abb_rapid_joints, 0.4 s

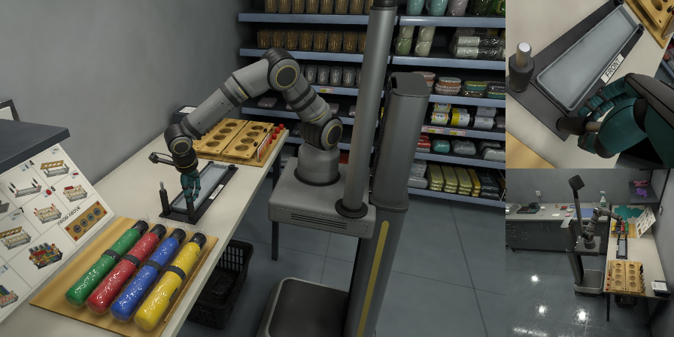R joints -55 31 -19 97 -4 63 132, 407 238 937, 3 34 -94, -2 -94 -34, 16, tips 3 26 103, 19 52 105, 4 56 105. Torso joints 580. Base. Camera -43 964 1524, 28 -82 -51, -95 -31 -2
MoveAbsJ [-54.8,31.4,-19.1,97.0,-4.3,63.1,131.8], vmax, fine, tool0;
g_MoveTo 16.0;
Set_thumb [3.3,25.7,102.7];
Set_index [18.9,52.4,105.0];
Set_middle [3.8,56.2,105.0];
Set_torso [579.8];
Set_base [0.0,0.0,0.0];

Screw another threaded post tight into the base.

MoveAbsJ [-54.7,33.1,-19.8,94.6,-0.6,66.9,138.9], vmax, fine, tool0;
g_MoveTo 0.3;
Set_thumb [11.5,36.6,99.5];
Set_index [17.5,44.8,102.4];
Set_middle [3.5,50.1,102.5];
Set_base [0.0,0.1,0.0];
